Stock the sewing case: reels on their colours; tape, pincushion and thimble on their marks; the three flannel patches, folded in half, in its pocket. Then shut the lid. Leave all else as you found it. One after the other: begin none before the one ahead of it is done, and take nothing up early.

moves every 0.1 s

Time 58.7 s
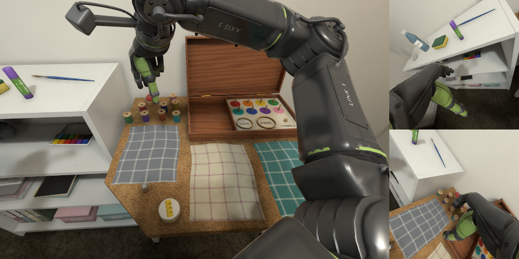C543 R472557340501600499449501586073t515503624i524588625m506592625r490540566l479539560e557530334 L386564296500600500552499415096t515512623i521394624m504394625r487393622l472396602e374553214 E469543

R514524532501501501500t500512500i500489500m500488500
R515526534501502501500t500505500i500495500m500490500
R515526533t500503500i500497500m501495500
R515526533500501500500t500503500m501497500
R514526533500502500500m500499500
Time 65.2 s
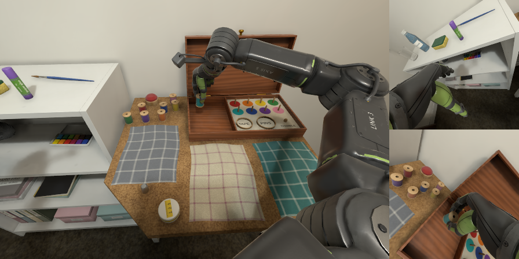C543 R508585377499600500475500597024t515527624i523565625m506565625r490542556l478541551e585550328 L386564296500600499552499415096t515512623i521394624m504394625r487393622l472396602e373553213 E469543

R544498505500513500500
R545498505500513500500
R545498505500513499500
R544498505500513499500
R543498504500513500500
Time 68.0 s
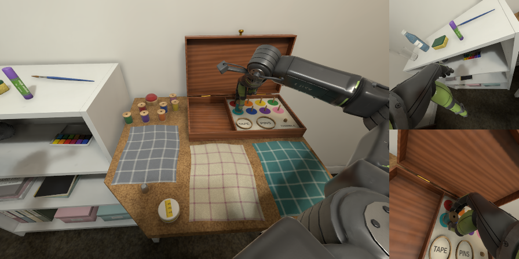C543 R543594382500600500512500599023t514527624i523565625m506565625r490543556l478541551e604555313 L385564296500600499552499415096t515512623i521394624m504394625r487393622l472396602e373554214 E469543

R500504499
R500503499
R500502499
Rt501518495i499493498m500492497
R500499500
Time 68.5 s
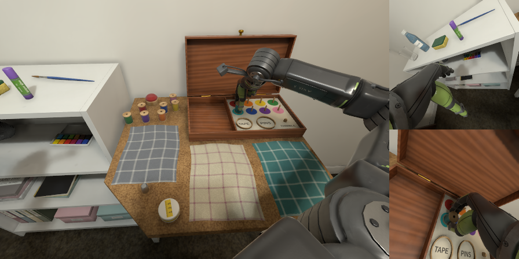C543 R543596382500600500512500599023t515527624i523565625m506565625r490543556l478541551e604555313 L386564296500600499552499415096t515512623i521394624m504394625r487393622l472396602e373554214 E469543

hold
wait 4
Rt501511498i499496499m500495499
Rt500502500i500499500m500499500
Rt500498500i500502500m500502500
Rt500497500i500504500m500504500
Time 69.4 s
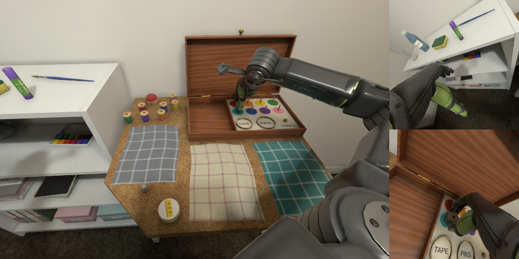C543 R543596382500600500512500599026t514525625i523565625m506566625r490543556l478541551e604555313 L385564296500600499552499415096t515512623i521394624m504394625r487393622l472396602e373554214 E469543

Rt500496500i500505500m500505500
hold
Rt500499500m500503500r500498502l500499501
Ri500501500r500499504l500499503
Ri500501500r500497505l500500505
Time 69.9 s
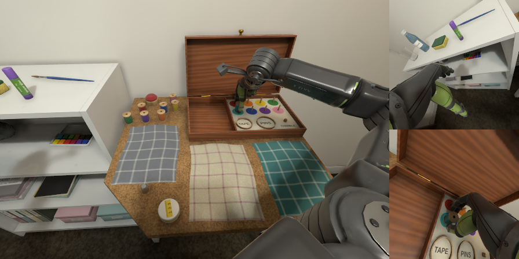C543 R543596382500600500512500599034t514522625i523570625m506571625r490541558l478541552e604555313 L385564296500600499552499415096t515512623i521394624m504394625r487393622l472396602e373554214 E469543

Rt501500500i500501500r500499506l500500504
Rl500499502
Rr500501503l500500502
Rr500500502
R500496499t500497500i500503500m500503500r500500502l501500502
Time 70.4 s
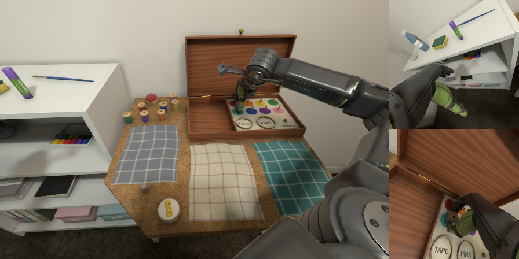C543 R543596382500600500512500599035t515522624i523571625m506572625r490540564l478541557e604555313 L385564296500600499552499415096t515512623i521394624m504394625r487393622l472396602e373554214 E469543

R500490499r500500502
R499483499501499500500i500503500l501499502
R496476498m500501500
R489476497500496500500
R474484497500491500500
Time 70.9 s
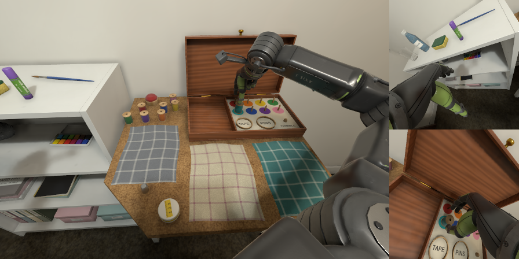C543 R539586382500600500507500600041t515519624i523575625m506575625r490540566l479540559e602554315 L385564296500600499552499415096t515512623i521394624m504394625r487393622l472396602e373554214 E469543

R461493497500487499500
R455498496500485499500
R455500496500485500500
R455500495500485500500
R454499495500484500500
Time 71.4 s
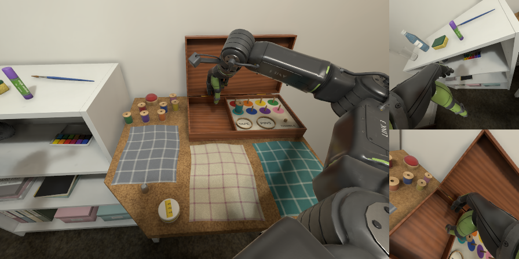C543 R518586380501600500482500598041t515519624i523575625m506575625r490540566l479540559e591553324 L386564296500600499552499415096t515512623i521394624m504394625r487393622l472396602e373553213 E469543

R455499495500484500500e477496515
R455499495501485501500e476495514
R455498496501485501500
R455499495500484500500
R455500495500484500500
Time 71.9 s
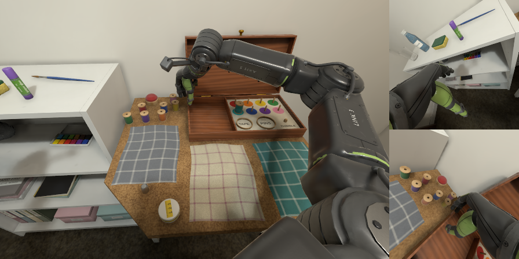C543 R490586377501600500450500587041t515519624i523575625m506575625r490540566l479540559e577551332 L386564296500600499552499415096t515512623i521394624m504394625r487393622l472396602e373554213 E469543

R455500496501485500500
R456500496501485500500
R461503496500486501500
R472510497500491501500
R485515498500495500500
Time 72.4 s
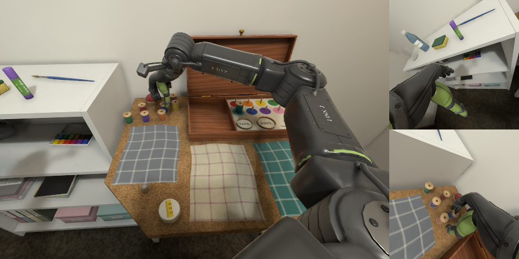C543 R470590375501600500432500573041t515519624i523575625m506575625r490540566l479540559e561552337 L386564296500600499552499415096t515512623i521394624m504394625r487393622l472396602e374554213 E469543

R494517499
R500513500
R501506499501500501500
hold
hold
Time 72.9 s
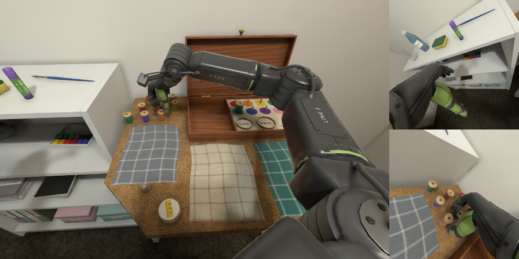C543 R469595375500600501431499572041t515519624i523575625m506575625r490540566l479540559e560555338 L386564296500600499552499415096t515512623i521394624m504394625r487393622l472396602e374554213 E469543

R501500500
R501502500499500500500
R501504500
R501506500
R501508500500501500500
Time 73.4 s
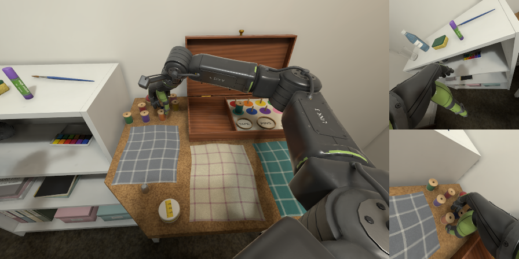C543 R469597376500600500431500572041t515519624i523575625m506575625r490540566l479540559e560556338 L386564296500600499552499415096t515512623i521394624m504394625r487393622l472396602e374554213 E469543

R501508500
R500508500
R500507500
R500505499
R501503499
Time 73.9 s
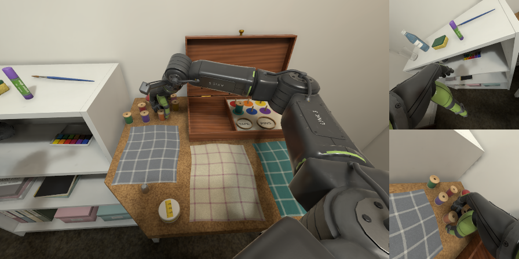C543 R469602376500600500432500573041t515519624i523575625m506575625r490540566l479540559e560557338 L386564296500600499552499415096t515512623i521394624m504394625r487393622l472396602e374554213 E469543

hold
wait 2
Rt500506500i500495500m500495500
hold
Ri500495500m500495500
Rt500504500i500495500m500495500
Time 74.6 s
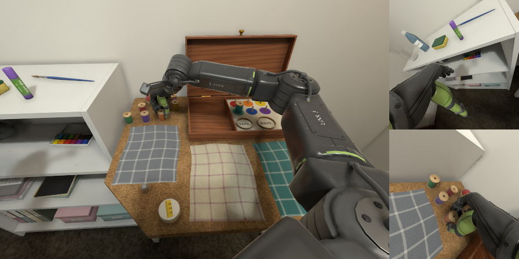C543 R469602376500600500432500573031t515524624i523570625m506570625r490540566l479540559e561558338 L386564296500600499552499415096t515512623i521394624m504394625r487393622l472396602e374554213 E469543

Rt500504500i500495500m500495500
Rt500504500i500495500m500495500
Rt500501500i500499500m500499500
Rt501508498i500497499m500497498r500500499l500500499
Rt501515496i499495498m500494497r500500497l500500497
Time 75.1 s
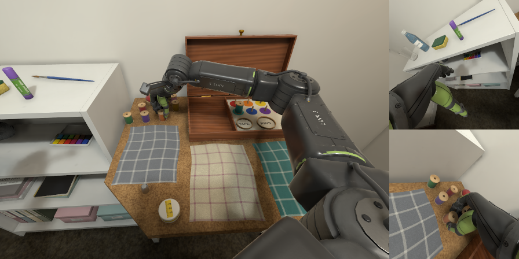C543 R469602376500600500432500573026t515526625i524567626m506566626r490540566l479540559e561558338 L386564296500600499552499415096t515512623i521394624m504394625r487393622l472396602e374554213 E469543

Rt501518495i499492498m500492497
Rr500500497
Ri499491498m500491497r500500497l501501498
Rl501501498
Rt502517495r500500497l501501498
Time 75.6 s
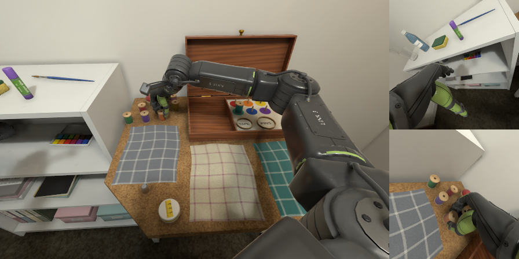C543 R469602376500600500432500573023t515528624i524566625m506566625r490540562l479540555e561558338 L386564296500600499552499415096t515512623i521394624m504394625r487393622l472396602e374554213 E469543

Rr500500497l500500498
R500495499
R500489499r500501497l500500498
R500480500
R501470500
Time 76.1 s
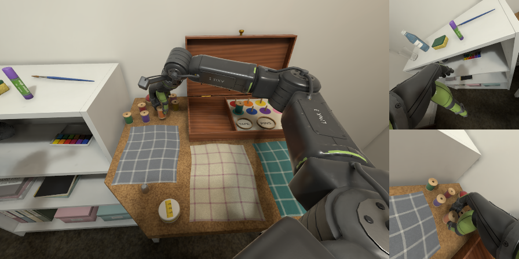C543 R469596376500600500432500573023t515528624i524566625m507566625r491541557l479541552e560556338 L386564296500600499552499415096t515512623i521394624m504394625r487393622l472396602e374554213 E469543

R504466500r499501499l500501499
R510467501500502500500
R521474503500506500500
R534486506500510500500t503517495r500502499
R542496509500512500500
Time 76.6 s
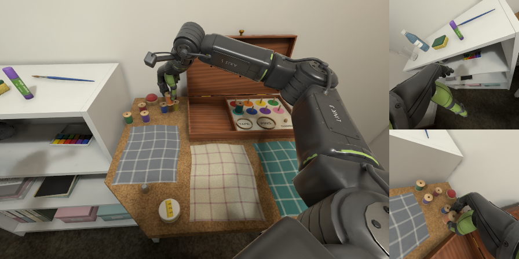C543 R478584378500600500438500578023t515528624i524566625m507565625r490542556l478542551e566551336 L386564296500600499552499415096t515512623i521394624m504394625r487393622l472396602e374554213 E469543

R545499510500512500500e530497490
R545499509500513500500
R545498509500513500500
R545498509499513500500
R544498509499512500500
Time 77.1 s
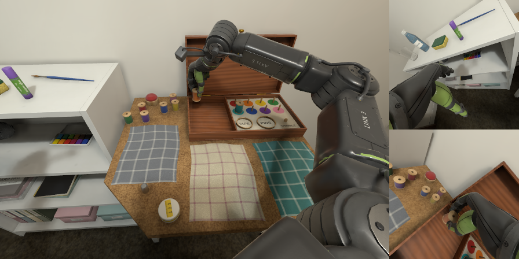C543 R505583384500600499461500592023t516528624i524566625m507565625r490543556l478542551e582550330 L386564296500600499552499415096t515512623i521394624m504394625r487393622l472396602e373553213 E469543

R544498509500512500500
R544498509500513500500
R545499509500513499500
R544499509500513499500
R544498509500513500500
